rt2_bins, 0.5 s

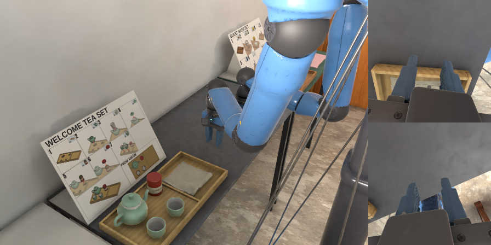R 356 -226 102, 0 0 -100, -30 -96 0, 34. L 407 -98 93, 0 0 -100, -100 9 0, 36. Base. Camera -107 866 863, 47 -70 -54, -83 -56 1

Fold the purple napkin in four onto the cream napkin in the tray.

0 129 115 129 128 128 120 163 129 124 128 128 128 128 158 128 128 128
